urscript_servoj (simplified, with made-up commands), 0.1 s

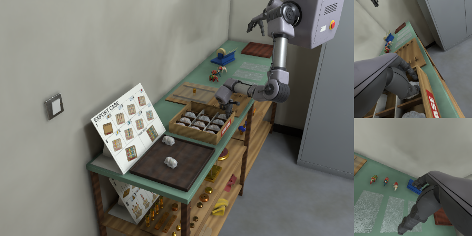R joints -47 140 122 8 -28 133, 507 -298 345, 0 0 -100, 100 0 0, 96, tips 15 -12 123, 26 105 124, 5 106 125, -16 106 122, -40 102 103. L joints -32 30 113 64 -56 -66, 246 281 53, 3 -9 -100, -47 88 -9, 5, tips 15 -32 124, 22 -62 126, 5 -43 74, -11 -40 66, -27 -38 59. Torso joints 670. Base. Camera -818 1705 1081, 62 -59 -51, -69 -72 0
right: servoj([-0.8272, 2.4438, 2.1228, 0.1359, -0.4804, 2.3256])
right: rq_move(0)
right: set_thumb([0.015, -0.012, 0.123])
right: set_index([0.026, 0.105, 0.124])
right: set_middle([0.005, 0.106, 0.125])
right: set_ring([-0.016, 0.106, 0.122])
right: set_little([-0.040, 0.102, 0.103])
left: servoj([-0.5603, 0.5206, 1.9788, 1.1241, -0.9751, -1.1444])
left: rq_move(241)
left: set_thumb([0.015, -0.032, 0.124])
left: set_index([0.022, -0.062, 0.126])
left: set_middle([0.005, -0.043, 0.074])
left: set_ring([-0.011, -0.040, 0.066])
left: set_little([-0.027, -0.038, 0.059])
set_torso([0.670])
set_base([0.000, 0.000, 0.0000])

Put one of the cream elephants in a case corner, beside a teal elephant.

right: servoj([-0.8268, 2.4448, 2.1216, 0.1360, -0.4794, 2.3263])
left: servoj([-0.5399, 0.5546, 1.9979, 1.1362, -0.9855, -1.1026])
left: rq_move(238)
left: set_index([0.021, -0.065, 0.127])
left: set_middle([0.005, -0.044, 0.075])
left: set_little([-0.027, -0.038, 0.060])
set_base([0.000, 0.000, 0.0002])
